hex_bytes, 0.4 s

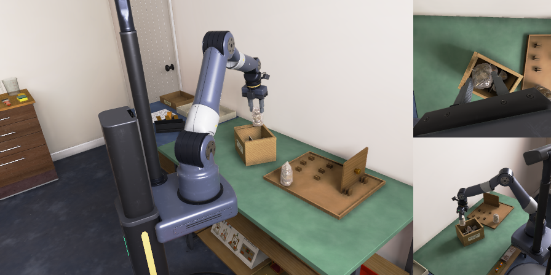R 191 559 1429, 11 99 13, 81 -1 -59, 44. Base. Camera 782, -4 43 90, 100 9 0

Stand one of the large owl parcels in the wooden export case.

8407A98338098037BEB77800800800
